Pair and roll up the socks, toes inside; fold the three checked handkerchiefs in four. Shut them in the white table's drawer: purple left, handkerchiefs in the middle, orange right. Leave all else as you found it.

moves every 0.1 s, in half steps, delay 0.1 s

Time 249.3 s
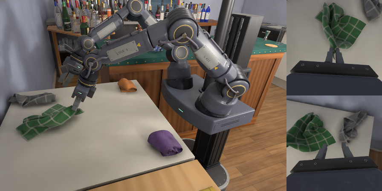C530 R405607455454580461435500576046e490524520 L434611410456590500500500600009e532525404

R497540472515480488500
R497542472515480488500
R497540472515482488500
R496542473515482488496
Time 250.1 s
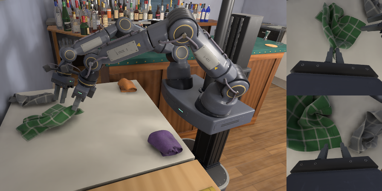C530 R402625444479593469417500555039e477546506 L434611410456590500500500600009e532525404

R500508494
hold
R503498499502500501500
hold
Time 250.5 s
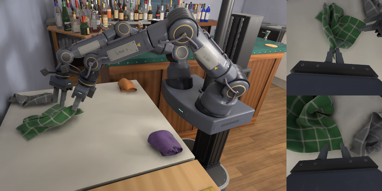C530 R402627443482594470415500552039e476551503 L434611410456590500500500600009e532525404

R502498501
hold
hold
hold
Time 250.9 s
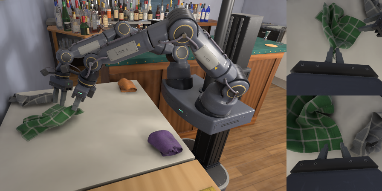C530 R402627443482594471415500552039e476551502 L434611410456590500500500600009e532525404

R501496503
hold
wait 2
R503502499
R503504499
